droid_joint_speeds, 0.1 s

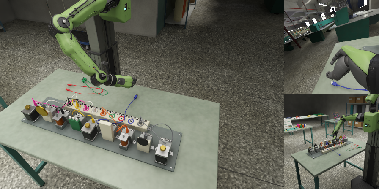R joints -50 83 91 44 113, 321 -353 182, -10 80 -60, 99 12 -1, 17, tips 15 24 124, 15 69 126, 7 44 74, -10 40 66. Torso joints 813. Base. Camera 734 -1083 796, -32 68 -66, 91 41 -1

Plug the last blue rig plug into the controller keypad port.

[0.00, 0.00, -0.01, 0.01, 0.00, 0.82, 0.000, 0.000, 0.000, 0.000, 0.000, 0.000, 0.000, 0.000, 0.000, 0.000, 0.000, 0.000, -0.099, 0.000, 0.000, 0.00]
